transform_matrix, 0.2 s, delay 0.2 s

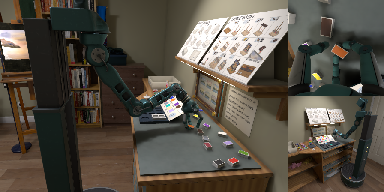R 610 67 853, 21 -12 -97, -83 50 -24, 42, tips 0 -29 153, 25 15 153, -25 14 152. Base. Camera 186 -849 1361, 13 94 -32, 99 -13 3
matrix: -0.512 -0.832 0.211 0.610 -0.859 0.497 -0.123 0.067 -0.003 -0.245 -0.970 0.853; gripper: 0.042; thumb: 0.000 -0.029 0.153; index: 0.025 0.015 0.153; middle: -0.025 0.014 0.152
base: 0.000 0.000 0.000

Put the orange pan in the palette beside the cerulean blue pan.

matrix: -0.512 -0.832 0.211 0.609 -0.859 0.497 -0.123 0.067 -0.003 -0.245 -0.970 0.853; gripper: 0.020; thumb: 0.000 -0.030 0.153; index: 0.015 0.009 0.152; middle: -0.015 0.009 0.152
